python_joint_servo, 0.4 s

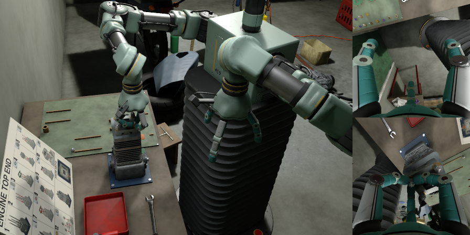R joints 104 16 -98 101 -109 101 -47, 453 -14 231, 0 0 -100, 17 -99 0, 8, tips 0 -13 131, 11 6 132, -10 6 131. L joints 126 62 -91 122 -109 136 -76, 339 302 386, 0 0 -100, 0 -100 0, 142, tips 0 82 147, 71 -41 147, -71 -41 147. Torso joints 376. Base. Camera 790 778 971, -41 -66 -63, -86 51 3
right.servo_j([1.807, 0.277, -1.705, 1.771, -1.907, 1.762, -0.821])
right.gripper.move(0.008)
right.move_thumb(0.000, -0.013, 0.131)
right.move_index(0.011, 0.006, 0.132)
right.move_middle(-0.010, 0.006, 0.131)
left.servo_j([2.203, 1.089, -1.582, 2.135, -1.902, 2.368, -1.327])
left.gripper.move(0.142)
left.move_thumb(0.000, 0.082, 0.147)
left.move_index(0.071, -0.041, 0.147)
left.move_middle(-0.071, -0.041, 0.147)
torso.move(0.376)
base.move(0.000, 0.000, 0.000)

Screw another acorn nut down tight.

right.servo_j([1.745, 0.283, -1.620, 1.770, -1.999, 1.866, 0.174])
right.gripper.move(0.000)
right.move_thumb(0.000, -0.007, 0.128)
right.move_index(0.001, 0.002, 0.126)
right.move_middle(-0.003, 0.001, 0.125)
left.servo_j([2.203, 1.089, -1.581, 2.136, -1.902, 2.367, -1.326])
